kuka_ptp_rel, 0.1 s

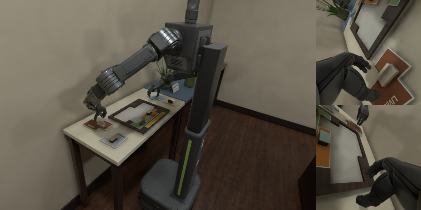R joints -17 41 -31 114 27 -30 -12, 330 -143 91, 18 5 -98, 65 74 15, 50, tips 12 8 104, 20 71 105, 6 71 105, -8 34 55, -18 33 50. L joints 34 57 -74 76 113 -31 -108, 450 311 62, 32 10 -94, -4 100 9, 52, tips 13 -7 105, 20 -72 105, 5 -72 106, -8 -34 56, -18 -33 50. Torso joints 923. Base. Camera -329 949 712, 43 -77 -48, -85 -52 8

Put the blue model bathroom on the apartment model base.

R: PTP_REL {A1 0.10, A2 -3.56, A3 3.13, A4 0.21, A5 -4.54, A6 -6.28, A7 4.60}
R: GRIP(50.6)
L: GRIP(51.4)
